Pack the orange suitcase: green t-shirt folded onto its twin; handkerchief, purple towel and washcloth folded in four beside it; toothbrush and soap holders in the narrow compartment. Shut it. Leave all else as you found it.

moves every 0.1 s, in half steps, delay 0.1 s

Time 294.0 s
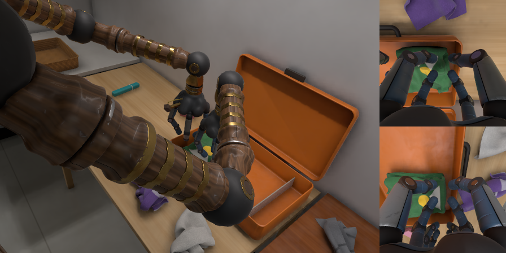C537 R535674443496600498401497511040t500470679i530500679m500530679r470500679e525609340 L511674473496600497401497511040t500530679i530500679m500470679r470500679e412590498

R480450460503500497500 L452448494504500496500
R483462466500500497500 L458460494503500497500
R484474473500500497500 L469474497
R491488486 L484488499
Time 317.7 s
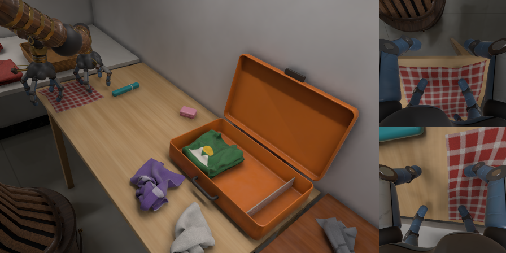C537 R389703599510599508401509511125t500428679i572500679m500572679r428500679e401603495 L337702558491599492401491511124t500572679i572500679m500428679r428500679e251596594

R499512499 L503512494
R499510499 L501512496
R500506497
R500504497 L499502496
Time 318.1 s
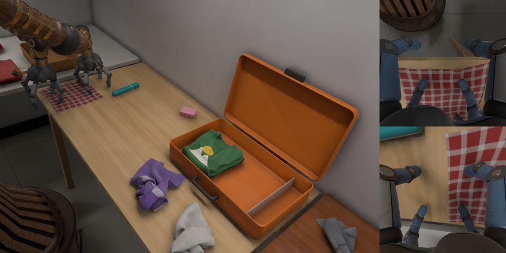C537 R388705599509599507401508511124t500428679i572500679m500572679r428500679e399602496 L338705557491599493401492511124t500572679i572500679m500429679r428501679e253597593

L500502497500500503500m500499500
Rm500501500
hold
Lm500498501
Ri500501500 Lr500499501
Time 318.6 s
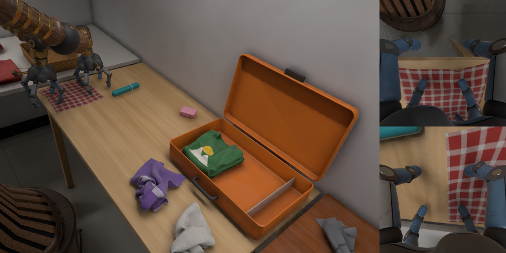C537 R388705599509599507401508511124t500428679i572499679m500572679r428500679e399602496 L338705557491599493401491511124t500572679i572500679m500429678r428500679e253598593

R500500497 Lm500497501
hold
R501502496 L499502496r499499500
Rm499502500
L500500497
Lm500497500
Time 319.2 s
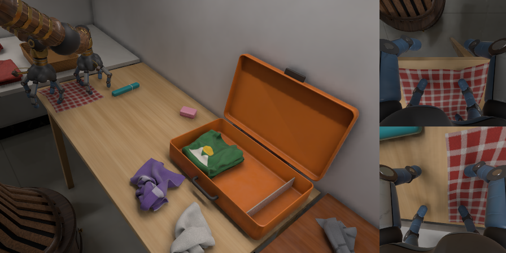C537 R388705599509599507401508511124t500428679i572500679m500572679r428500679e399602496 L338705557491599493401491511124t500572679i572500679m500429679r428500679e253598593

R500500497t500502500i498501501m500499501r502500500 L500502497t500498500i498500500m500500501r502500500
R499500496t500504499i495500500m500495500r505500499 L500502497t500496500i495500500m500505500r505500500
R497502494t500508499i488500499m500488499r512500499 L501502499t500492499i488500499m500512499r512500499
R497502494t500515498i477500497m500477497r522500497 L503502500t500485498i479500497m500522497r522500497
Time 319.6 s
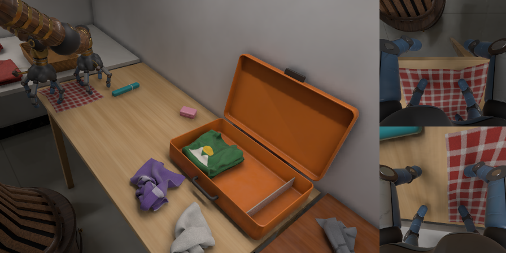C537 R388705599509599507401508511122t500430679i571500679m500571679r430500679e399602496 L338705557491599493401491511122t500570679i570500679m500429679r429500679e253598593

R497502494t500516498i477500496m500476496r522500496 L503502500t500484498i478500496m500524496r522500496
R497500494t500497501i505500501m500505501r494500501 L503502500500500500500t500503501i506500501m500495501r495500501
R496498493t500494502i511500503m500511503r489500503 L503500500t500506501i510500502m500489502r490500502
R496498493t500493502i513500503m500513503r488500503 L503498500t500507501i512500502m500487502r488500502
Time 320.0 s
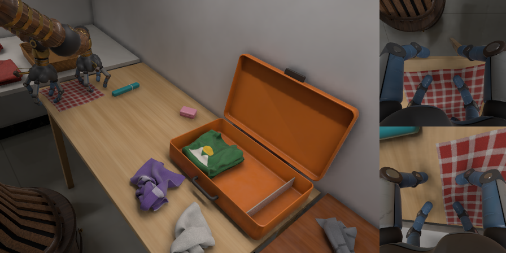C537 R388706599509599508401509511088t500444677i551500676m500551676r449500676e399603495 L339706558490599492401491511088t500556677i552500676m500449676r448500677e254598593

R496502493t500501500i504500501m500504501r498500500 L503500500t500499500i502500500m500494501r495500501
R496504493t500501500i503500501 L503504500r497501501
R496504493t500503500i500500501m500500501r503500500 L504504501i498500500m500500501r500501501
R496504493500500500500t500503500i497501500m501496500r504500500 L504504501t500499500i497500500m499502500r502500500
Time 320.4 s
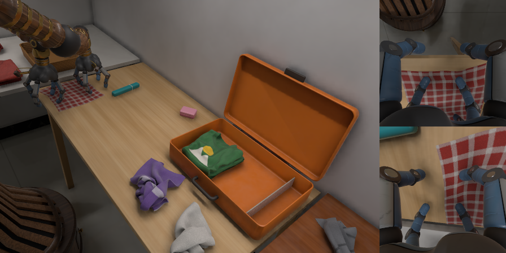C537 R387705598509599508401508511102t500438679i560499679m499560679r438500679e399603495 L339706558491599493401491511102t500562678i562500678m500440678r440500678e254598594

R496504493t500507499i490501499m501490499r510500499 L503502503t500494499i490500499m499509499r509499499
R496504493500500500500t500513497i481502496m501481496r519500496 L503502503t500486497i480500496m499519496r519498496
R494504494t500513497i481501496m501481496r519500496 L503502500500500500500t500484497i478500495m499521495r521499495
R494502494t500499501i505501501m501505501r496500501 L503500500t500483497i477500494m500522494r522500494
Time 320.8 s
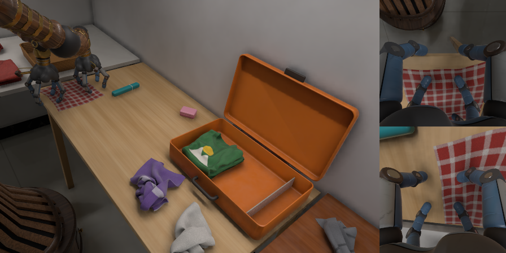C537 R386706597509599507401508511085t500446678i551500677m500550677r448500678e399604494 L340706559491599493401491511086t500555677i552500677m500450677r449500677e255598594

R496498493t500496502i510500503m500510503r491500503 L503500500t500504503i509500504m500489504r489500504
R497498494i512500503m500511503
R497504494t500501501i504500502m500504502r500500501 L503500500t500508503i514500505m500485505r485500505
R496506493t500502500i499500501m500498501r504500500 L503502503m500493503r493500502
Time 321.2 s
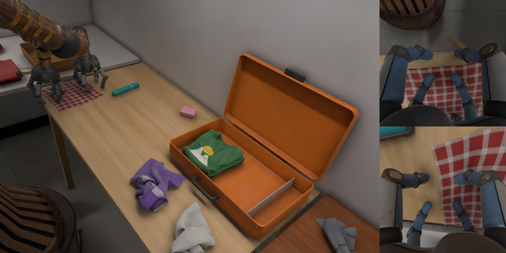C537 R385706597509599507401508511082t500447678i549500677m500549677r447500679e400605494 L341706560491599493401492511075t500550678i547500678m500455677r455500677e255598594

R496506493t500507498i492500498m500492498r511500497 L503506503t500497500i498500500m500498502r498500502
R496506493500500500500t500514496i482501495m501482495r520500494 L503504503i495500499m500501501r502500501
R497504494t500513496i482501495m502482495r519500494 L503504503t500493498i488500497m499507499r508499499
R497500494500500500500t500514496i481501494m501481494r519500494 L503504503t500487496i480500494m499516495r517499495
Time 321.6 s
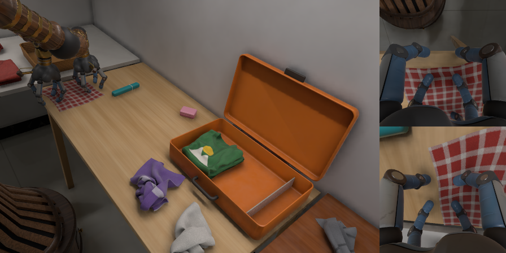C537 R384707596508599507401508511066t500455677i541499675m499541676r458500676e399605494 L342706560491599493401492511075t500549679i549500679m501455678r454501678e255598594

R497500494t500507499i492500498m500492498r508500498 L503502500500500500500t500488496i483500494m499515495
R497502494t500492505i516500507m500516507r485500507 Lt500488496i484500494m500516494r516500494
R497502494 L501498499t500507504i512500505m500488505r488500505
Rm500516505r485500505
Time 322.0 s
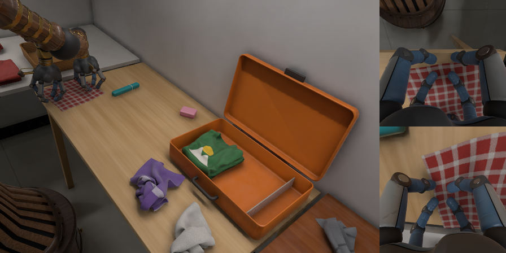C537 R384708596508599507401508511045t500465675i529500673m500529673r470500674e399606493 L342707561491599493401492511045t500535674i529500672m500471672r471500673e256599594

Ri514500504m500514504 L500500500t500509504
Rt500499500i514500504m500513504 Lr491500503
Ri515499504m500514504 Lm500494502r492500502
Ri515499504m499514504 Lm500493502r491500502
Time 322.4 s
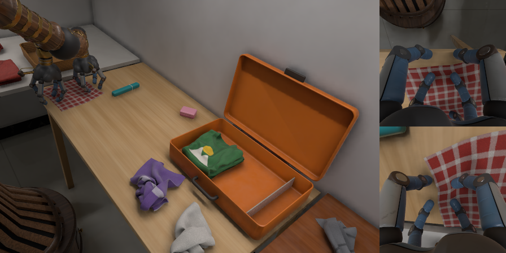C537 R384707596508599507401507511063t500456679i538501676m501538676r455500679e399605493 L343706561491599493401492511065t500544679i544500679m500460677r461500677e256598594

Ri515499505m499515505 Lm500492503r491500503
Ri514499505m499514505 Lm500492503r491500503
Rm499514504 Lm500491503r490500503
Ri513499504 Lm500491503
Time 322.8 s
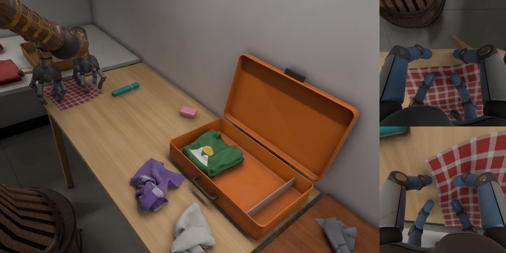C537 R384706596508599507401507511068t500455679i543500678m501543678r455500679e399605493 L342706561492599493401492511067t500544679i544500679m500458678r459499678e256598594

Ri513499504m499514504 Lm500491503r490501503
Ri514499504m498514504 Lm501490503r489501503
Rt500501499i507499502m499506502 L500504500501500501500t500499500i499500500m501496502r495501502
R503510494t500501500i506499503r501500501 Lm501495502
R508508494m499506503r501500500 Lm501494502r495502502
